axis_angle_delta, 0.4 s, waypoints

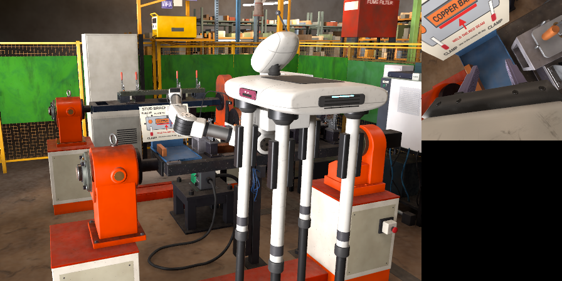R 823 225 1151, 53 -19 -83, -29 -96 3, 59. Base. Camera -1309 882 1602, 90 -36 -24, -37 -93 0

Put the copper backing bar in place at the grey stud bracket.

position: -2.2 9.0 -6.9; rotation: 0.08 0.08 0.99 18.1; gripper: 6.3
base: 0.0 0.0 0.0
